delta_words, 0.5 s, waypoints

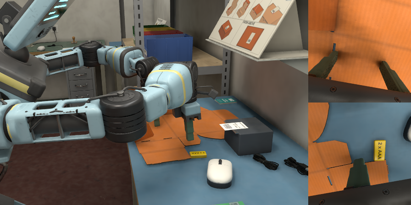R 102 428 904, 10 100 -1, 24 -3 -97, 0. L -13 459 1142, 9 100 2, 22 0 -97, 89. Base. Camera 474, -1 32 95, 100 3 0

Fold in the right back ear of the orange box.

R right 16 down 34 away 5 tipnear 1 L down 7 tipaway 0 open 1 B500500500
